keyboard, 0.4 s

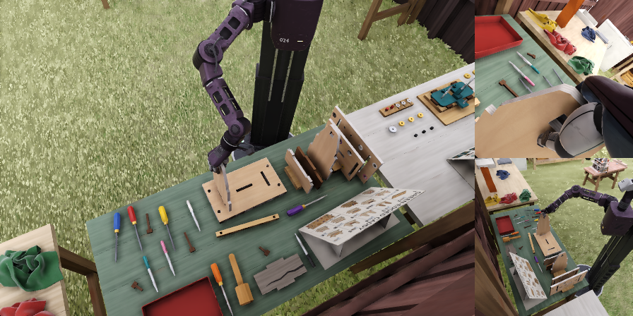R -55 997 518, 1 100 -4, -83 -1 -56, 6, tips 13 26 104, 18 45 106, 5 44 105, -11 42 102, -23 41 91. Base. Camera 1300, 1 87 50, 100 -1 0

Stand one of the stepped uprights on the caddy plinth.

> f8 s1 x6 thumb 1 1 0
